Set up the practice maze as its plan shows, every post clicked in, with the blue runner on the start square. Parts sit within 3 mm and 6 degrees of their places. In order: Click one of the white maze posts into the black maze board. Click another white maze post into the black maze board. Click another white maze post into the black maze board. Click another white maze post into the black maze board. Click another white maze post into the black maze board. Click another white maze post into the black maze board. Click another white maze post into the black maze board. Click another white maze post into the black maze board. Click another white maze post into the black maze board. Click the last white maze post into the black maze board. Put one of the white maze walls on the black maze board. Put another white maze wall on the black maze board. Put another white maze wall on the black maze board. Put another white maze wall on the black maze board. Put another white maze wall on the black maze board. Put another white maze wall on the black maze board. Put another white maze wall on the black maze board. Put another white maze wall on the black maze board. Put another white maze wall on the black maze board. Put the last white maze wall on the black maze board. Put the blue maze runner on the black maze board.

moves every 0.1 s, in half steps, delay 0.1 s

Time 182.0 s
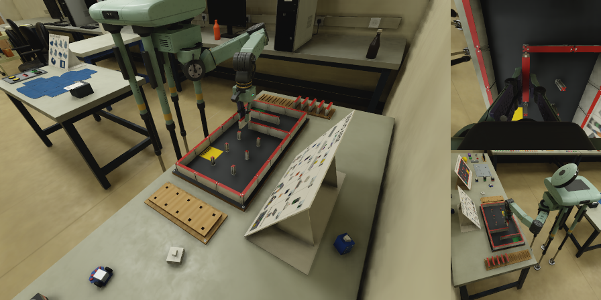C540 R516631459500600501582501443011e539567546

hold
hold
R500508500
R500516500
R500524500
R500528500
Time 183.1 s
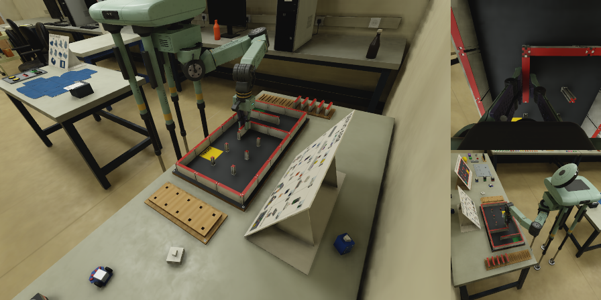C540 R515643459500600500582500443011e540572545

hold
hold
R500500500500500500500
hold
hold
hold
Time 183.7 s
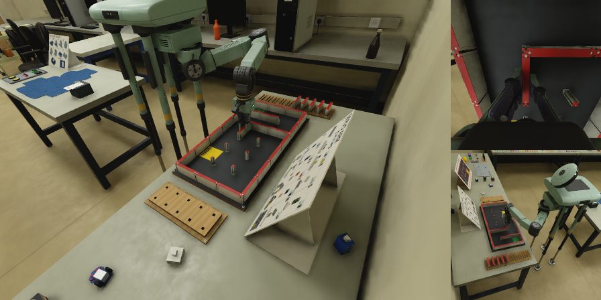C540 R515644459500600500582500443011e540573545

R501502498500500500514
hold
R500500500
hold
hold
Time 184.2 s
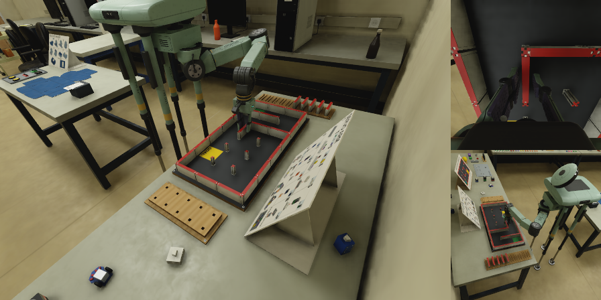C540 R515644459500600500582500443025e541573545

hold
R500496500
R500484500
R507466504
R517442514
R539436531
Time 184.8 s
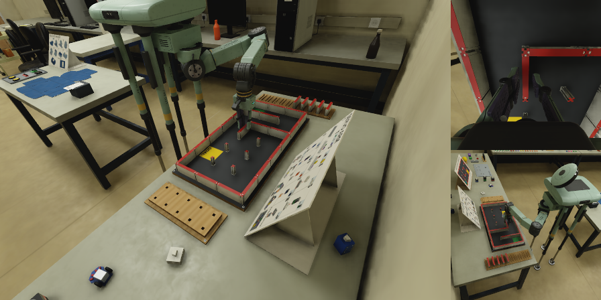C540 R516639459500600500582500443025e540571546

R570460557
R593488577
R600502584
R600502584
R602500585
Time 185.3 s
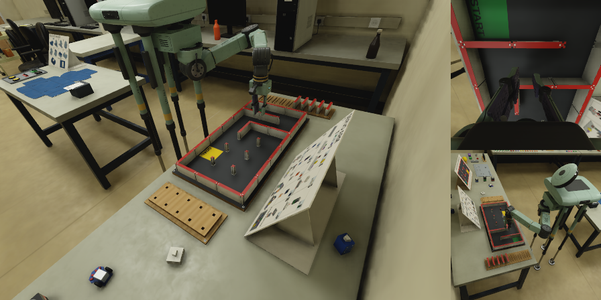C540 R537632476500600500582500443025e533571565

R603500586
R603502584
R600502581
R602500585
R602500585
